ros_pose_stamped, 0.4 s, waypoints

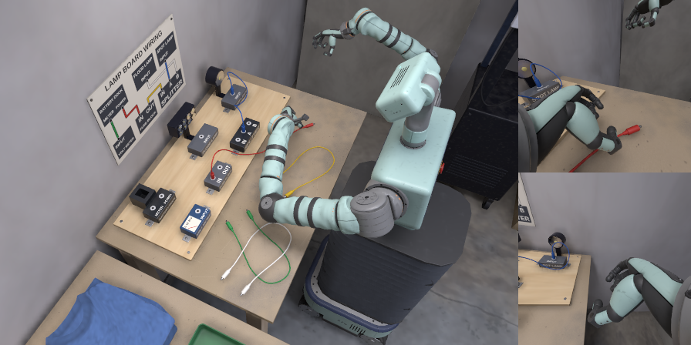R 470 -402 1082, 23 52 -82, 91 -41 0, 24, tips 13 14 90, 13 65 92, 5 36 62. L 445 -167 950, -39 -54 -74, -77 64 -6, 23, tips 14 -15 91, 14 -64 91, 5 -37 62. Base. Camera 93 855 2120, 26 -51 -82, -89 -45 0
right_pose: {position: {x: 0.4699, y: -0.4016, z: 1.0821}, orientation: {x: -0.802, y: -0.519, z: -0.248, w: 0.162}}
right_gripper: {position: 0.0237}
right_thumb: {thumb_x: 0.0131, thumb_y: 0.0141, thumb_z: 0.0905}
right_index: {index_x: 0.0133, index_y: 0.0647, index_z: 0.0916}
right_middle: {middle_x: 0.0048, middle_y: 0.0363, middle_z: 0.0621}
left_pose: {position: {x: 0.4448, y: -0.1675, z: 0.9496}, orientation: {x: 0.388, y: -0.850, z: 0.178, w: 0.310}}
left_gripper: {position: 0.0234}
left_thumb: {thumb_x: 0.0137, thumb_y: -0.0146, thumb_z: 0.0908}
left_index: {index_x: 0.0136, index_y: -0.0644, index_z: 0.0914}
left_middle: {middle_x: 0.0054, middle_y: -0.0368, middle_z: 0.0623}
base: {forward: 0.0000, left: 0.0000, turn_left: 0.000}

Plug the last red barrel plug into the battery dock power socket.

right_pose: {position: {x: 0.4698, y: -0.4010, z: 1.0823}, orientation: {x: -0.801, y: -0.520, z: -0.248, w: 0.163}}
right_gripper: {position: 0.0240}
right_thumb: {thumb_x: 0.0127, thumb_y: 0.0140, thumb_z: 0.0909}
right_index: {index_x: 0.0129, index_y: 0.0649, index_z: 0.0915}
right_middle: {middle_x: 0.0048, middle_y: 0.0369, middle_z: 0.0614}
left_pose: {position: {x: 0.4353, y: -0.1891, z: 0.9153}, orientation: {x: 0.407, y: -0.832, z: 0.165, w: 0.337}}
left_gripper: {position: 0.0235}
left_thumb: {thumb_x: 0.0136, thumb_y: -0.0149, thumb_z: 0.0907}
left_index: {index_x: 0.0137, index_y: -0.0640, index_z: 0.0914}
left_middle: {middle_x: 0.0054, middle_y: -0.0368, middle_z: 0.0615}
base: {forward: -0.0001, left: -0.0004, turn_left: 0.000}
